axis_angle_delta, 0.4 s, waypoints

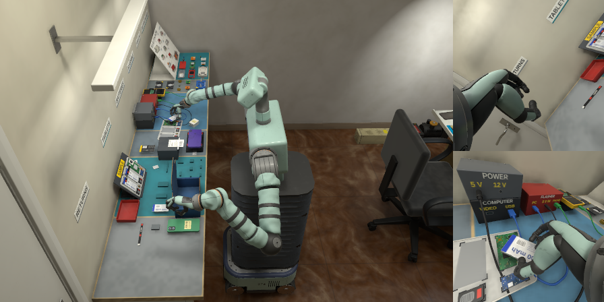R 524 -554 27, 34 41 -85, 66 -75 -10, 25, tips 14 12 92, 14 63 92, 6 37 55. L 430 401 271, 56 5 -83, -82 17 -54, 12, tips 15 -22 90, 14 -56 92, 6 -37 62. Base. Camera 233 1373 1450, -1 -75 -66, -100 2 0

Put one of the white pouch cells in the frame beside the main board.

right position: 0.0 0.1 0.4; gripper: 1.1; thumb: -0.1 0.1 -0.1; index: 0.1 -0.5 -0.2; middle: 0.0 0.0 0.1
left position: 0.0 0.0 0.0; gripper: 1.1; thumb: 0.0 0.0 0.0; index: 0.0 0.1 0.0; middle: 0.0 0.0 -0.1
base: 0.0 0.0 0.0
